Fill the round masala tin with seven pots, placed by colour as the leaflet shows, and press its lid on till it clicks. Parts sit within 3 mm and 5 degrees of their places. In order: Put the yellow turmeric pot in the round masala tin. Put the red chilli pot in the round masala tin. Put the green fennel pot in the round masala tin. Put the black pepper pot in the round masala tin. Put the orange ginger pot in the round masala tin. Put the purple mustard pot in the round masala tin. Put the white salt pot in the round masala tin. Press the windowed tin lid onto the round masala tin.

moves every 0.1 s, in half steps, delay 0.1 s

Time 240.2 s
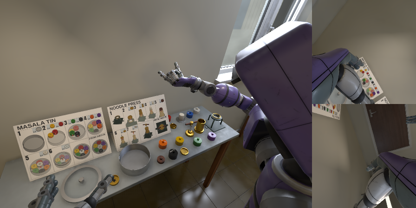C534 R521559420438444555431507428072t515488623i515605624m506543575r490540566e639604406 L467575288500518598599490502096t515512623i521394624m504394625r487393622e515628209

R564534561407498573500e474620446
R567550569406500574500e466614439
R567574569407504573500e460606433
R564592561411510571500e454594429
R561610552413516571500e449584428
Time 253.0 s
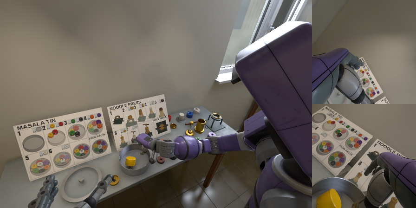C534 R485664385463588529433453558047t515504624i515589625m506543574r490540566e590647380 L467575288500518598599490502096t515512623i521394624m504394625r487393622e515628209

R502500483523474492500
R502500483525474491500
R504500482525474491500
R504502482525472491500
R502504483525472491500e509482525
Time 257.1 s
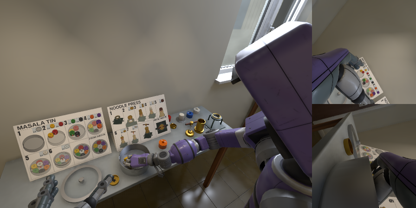C534 R475689379448567554415466460038t515511624i515585625m506543574r490540566e589642386 L467575288499518598599490502096t515512623i521394624m504394625r487393622e515629209

Rt501510500i501491500m500500497
R498496501t500513499i501488499m500500497r500500497
R498490501500498500500m500500497r500500497
R500482500m500500497
R502474499m500500497r500500497
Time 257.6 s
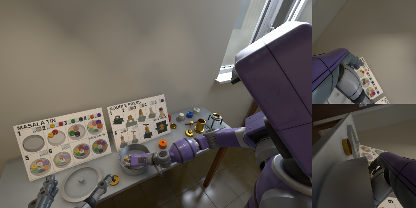C534 R475688379448567553415466460036t515512625i515583625m506543569r490540561e588641387 L467575288499518598599490502096t515512623i521394624m504394625r487393622e515629209

R504464498m500500497
R504454498
R504448498m500500497r500501497
R502444499
R502448499
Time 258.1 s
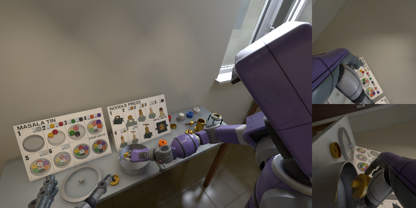C534 R476676379448567553415466460036t515513625i515583625m506544565r490541558e589637391 L467575288500518598599490502096t515512623i521394624m504394625r487393622e515629209

R502456499m500501499r500501499
R502474499
hold
hold
hold
hold
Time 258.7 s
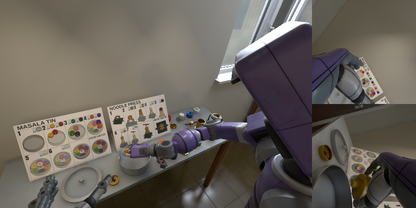C534 R476669379448567553415466460036t515513625i515583625m506544563r490542556e589633395 L467575288499518598599490502096t515512623i521394624m504394625r487393622e515629209

hold
R501500497
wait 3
R497498504488508504500
R495496507476518506500
R496496509471520509500e500514487
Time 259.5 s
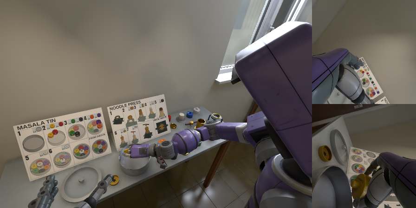C534 R476669378448568552415464463036t515513625i515583625m506544563r490542556e589634394 L467575288499518598599490502096t515512623i521394624m504394625r487393622e515628209

R496498509472520510500e502514487
R495498507472520510500
R496498505469520510500
R497496506469520510500
R497500506471520509500
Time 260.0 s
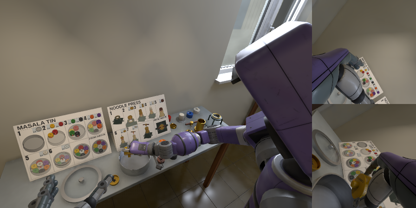C534 R475668380451577541414450491036t515513625i515583625m506544563r490542556e590638390 L467575288499518598599490502096t515512623i521394624m504394625r487393622e515629209

R497500508472520510500
R497500506472520510500
R497500506471522509500
R497500506472520508500
R498502505471520509500
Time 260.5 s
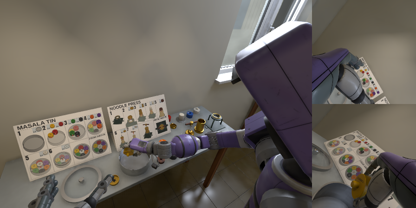C534 R474669381451582528420445522036t515512625i515583625m506544563r490542556e590643385 L467575288499518598599490502096t515512623i521394624m504394625r487393622e515629209

R498502505472520510500
R498502505472520510500e499514480
R498502505471520509500
R498504505471520509500
R498506505471520509500
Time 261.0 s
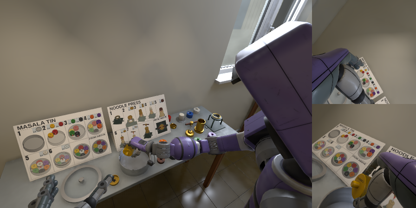C534 R473669382448584516430447547036t515512625i515583625m506544563r490542556e589647379 L467575288499518598599490502096t515512623i521394624m504394625r487393622e515629209

R500504504472520510500
R500502504472520510500
R500506504471522509500
R499506503471520509500e493510479
R501506502471520509500
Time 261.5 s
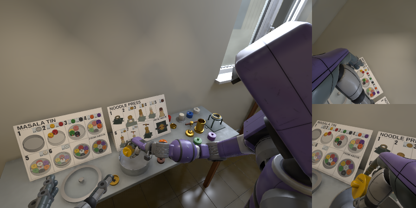C534 R473670383442582503445459573036t515512625i515583625m506544563r490542556e589651372 L467575288499518598599490502096t515512623i521394624m504394625r487393622e515628209

R502504504471520509500
R501506502472520508500
R499506503471520509500
R501506502472520510500
R501506502472520510500e496506479
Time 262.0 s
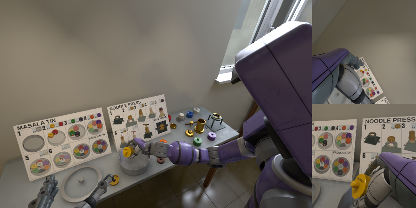C534 R473672384435576492465480591036t515512625i515583625m506544563r490542556e587654365 L467575288499518598599490502096t515512623i521394624m504394625r487393622e515629209

R501508502471520509500e495500491
R501508502471520509500e496498500
R501508502471520509500e497498506
R503508501471520509500e497498508
R500506500471520509500e497496508
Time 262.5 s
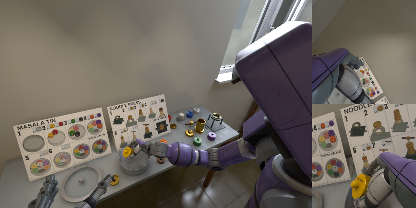C534 R473674384426566485484504599036t515513625i515583625m506544563r490542556e587655363 L467575288500518598599490502096t515512623i521394624m504394625r487393622e515629209

R501508502471520509500e498496505
R501510502472518508500e498500496
R503514501474518507500e501500497
R501518497484510504500e502500504
R500518500e503498510
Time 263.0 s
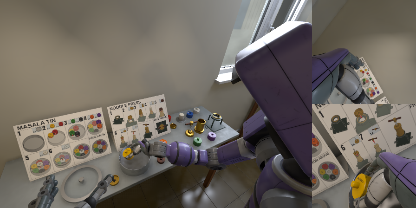C534 R473676384419556483500529596036t515513625i515583625m506544563r490542556e586654364 L467575288499518598599490502096t515512623i521394624m504394625r487393622e515628209

R500514500500500500500e504498507
hold
hold
hold
R501512502
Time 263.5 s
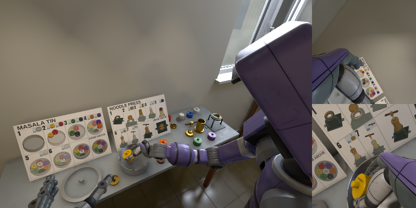C534 R472679384418555483501531595036t515513625i515583625m506544563r490542556e586654365 L467575288499518598599490502096t515512623i521394624m504394625r487393622e515628209

R501524502
R500528500
R499524498
R501520497
R502516499
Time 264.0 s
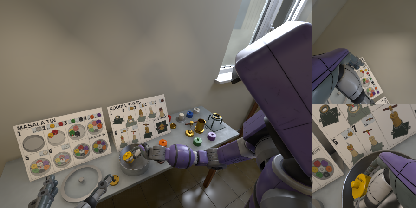C534 R473684384418555483501531595036t515513625i515583625m506544563r490542556e587654364 L467575288499518598599490502096t515512623i521394624m504394625r487393622e515629209

R500510500t502512499m500501499r500501500
R498506501
hold
hold
hold
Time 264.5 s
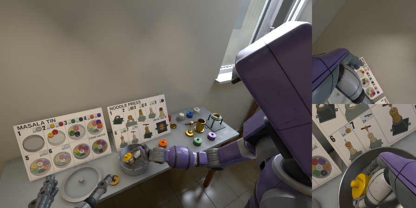C534 R472687384418555483501531595037t516513625i515583625m506545562r490543556e587655363 L467575288499518598599490502096t515512623i521394624m504394625r487393622e515628209

R503500501t500506500i500494500
R505500502t499500500i500500501
R507500501t500499500i500501500
R506500499t500498500i500501500
R504500500t500498500i500502500
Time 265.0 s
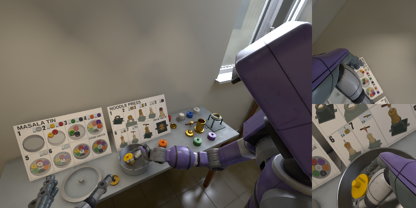C534 R474687384418555483501531595039t515512625i515584626m506545562r490543556e587655363 L467575288499518598599490502096t515512623i521394624m504394625r487393622e515628209

R503498501t500494500i500505500m500499503r500499502
R503490501t500492500i500506500m500498507r500498506
R502480499m500498507r500497507
R503470501506496495500m500499507r500498506e499492519
R503464501513492486500m500500505r500499504
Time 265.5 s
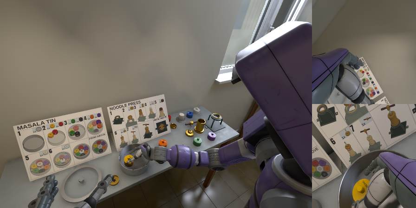C534 R474684384419555483501531595049t515503625i515591626m506543569r490540562e588655363 L467575288500518598599490502096t515512623i521394624m504394625r487393622e515629209

R505464502518488479500r500500503
R507466501519484476500m500500502
R508470503521484475500
R510472502521484475500m500500501
R513472504521486475500
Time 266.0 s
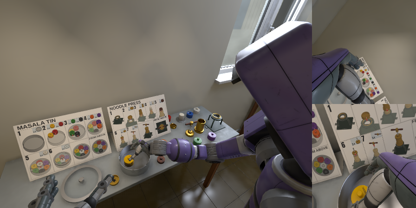C534 R477676384433573485493514599049t515503625i515591626m506543574r490540566e586651370 L467575288500518598599490502096t515512623i521394624m504394625r487393622e515629209

R515474503519486476500
R515474503518486479500
R514478502514490484500e496484522
R510486502509494491500
hold
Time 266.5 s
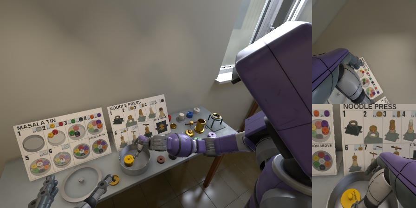C534 R481669385449586491483500599050t515503625i515591626m506543574r490540566e583647376 L467575288499518598599490502096t515512623i521394624m504394625r487393622e515629209

hold
hold
R495508498t500501500i500499500
R490514494t500507500i500493500
R487516493500498500500t500510500i500489500
R486516494t500510500i500490500
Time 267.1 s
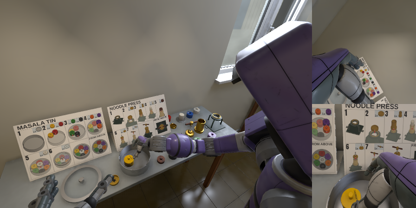C534 R481671385450586491483500599047t515504625i515589626m506543574r490540566e582646376 L467575288499518598599490502096t515512623i521394624m504394625r487393622e515629209

R488518495t500510500i500489500
R488516495t500509500i500493500
R488516495500498500500t500508500i500494500
R488516495t499499499i500496499
R494510497t500504499i501491499m500500499r500500499
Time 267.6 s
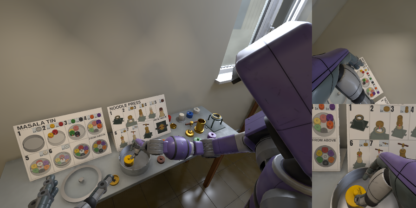C534 R477676383450586491481500598024t515520625i515574626m506543574r490540566e580647374 L467575288499518598599490502096t515512623i521394624m504394625r487393622e515628209

Rt500499500i500499500m500501500r500500501
R500500500t500505500i500497500r500500499
Rt500501500i499502500m500500501r500500501
R499502498t500502500i500498500
R493514499t500504500i500496500
R487528498
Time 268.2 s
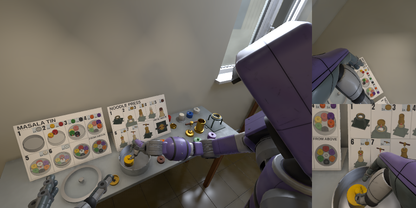C534 R476677383450586491481500598020t515522624i515570625m506544574r490540566e580647373 L467575288499518598599490502096t515512623i521394624m504394625r487393622e515628209

R487528498t500504500i500495500
R489524497t500504500i500496500
R493516499t500504500i500496500
R496510500t500504500i500495500
R498504501t499504500i500495500
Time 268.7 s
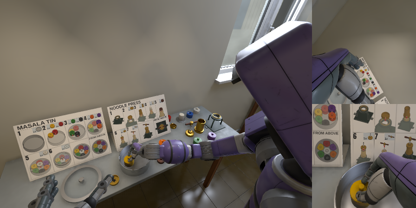C534 R473683382450586490481500598011t515527624i515564625m506543574r490540566e578647371 L467575288499518598599490502096t515512623i521394624m504394625r487393622e515628209

Rt499504500i500495500
Rt500504500i501495500
Rt500502500i500499500
Rt501505499i501494498m500500499r500500499
R499498498t501510497i502489496m500500497r500500497
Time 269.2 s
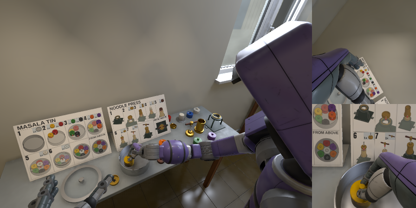C534 R473683383450586491481500598004t515532625i516559626m506543574r490540566e577647371 L467575288499518598599490502096t515512623i521394624m504394625r487393622e515628209

R500488500t502514495i503485494
R500472500i502486495m500500497r500500497
R501458502500502500500t501514496i502485495m500500497r500500497e496490513
R503446505500504500500i502486495m500500497r500500497e492488515
R509434518500510500500m500500497r500500497e493486517
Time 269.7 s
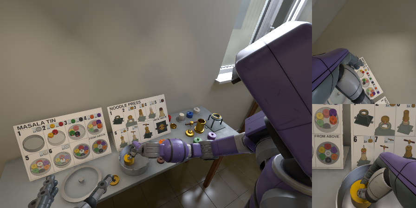C534 R473680382450586491481500598003t515533624i516557625m506544571r490540563e577647372 L467575288500518598599490502096t515512623i521394624m504394625r487393622e515629209

R516430530500514500500
R524446546500514500500t503515496m500500497r500501497
R531476556500512500500
R529494555500510500500m500500497r500501498
R524502546500506500500
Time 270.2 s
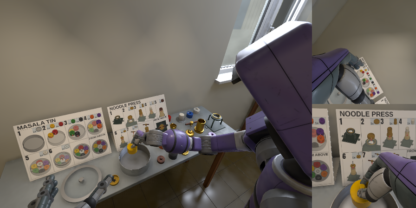C534 R478664392449586496492500600002t514533624i517557626m507544566r490541558e578644377 L467575288500518598599490502096t515512623i521394624m504394625r487393622e515629209

R517510532t503514495m500501497r500501498
R511514521
R506510511
R502504504
hold
